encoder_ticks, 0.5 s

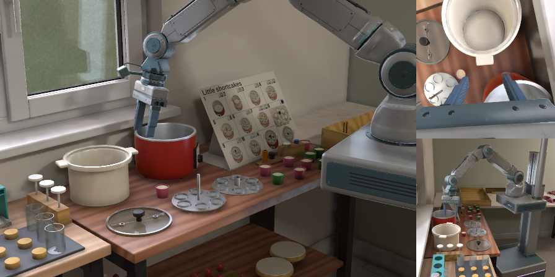R joints -9 52 11 76 4 44 -52, 679 212 843, 9 22 -97, 90 -43 -1, 64. Torso joints 484. Base. Camera -371 1484 1343, 53 -79 -31, -83 -55 -1
1948,2635,2172,2917,2089,2549,1455,64,484,0,0,2048

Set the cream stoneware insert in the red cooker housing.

1908,2755,2164,2829,2079,2512,1476,64,484,0,0,2048
